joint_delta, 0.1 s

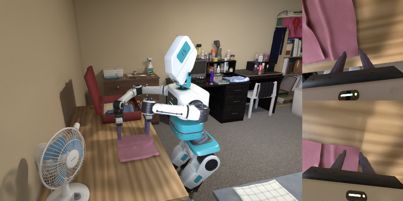R joints 89 27 -95 84 -92 83 -124, 527 -126 40, 4 -1 -100, 2 -100 1, 52. L joints 98 -13 -102 93 94 -77 106, 307 -137 40, 5 0 -100, 1 -100 0, 52. Torso joints 257. Base. Camera 546 1185 783, -19 -92 -34, -98 21 -2

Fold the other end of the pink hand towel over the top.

R500501500502499499501500 L500502500503499501501500 B500500500
